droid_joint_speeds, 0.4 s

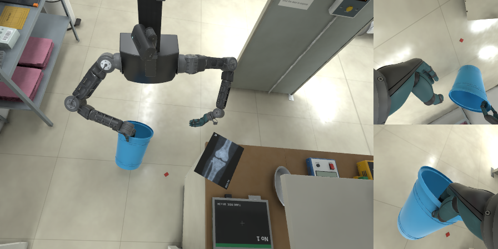R joints 37 45 -67 117 60 -91 -96, 369 -168 388, 44 -16 -88, -83 30 -47, 0, tips 14 42 123, 18 53 125, 3 55 125, -12 58 120. L joints -54 66 13 111 115 -57 71, 257 303 399, -2 -100 -9, -5 -8 100, 39, tips 15 -19 124, 21 -73 126, 4 -73 125, -12 -74 122. Torso joints 106. Base. Camera 940 -32 1910, -40 18 -90, 10 98 15

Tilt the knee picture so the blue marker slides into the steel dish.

[0.01, 0.00, 0.00, -0.01, 0.00, 0.00, -0.01, 1.00, 0.000, -0.002, 0.002, 0.000, 0.000, 0.000, 0.000, 0.000, 0.000, 0.000, 0.000, 0.000, 0.03, 0.01, -0.02, -0.01, 0.00, 0.00, 0.01, 0.59, 0.000, 0.000, 0.000, 0.000, 0.000, 0.000, 0.000, 0.000, 0.000, 0.000, 0.000, 0.000, 0.000, 0.000, 0.000, 0.000]
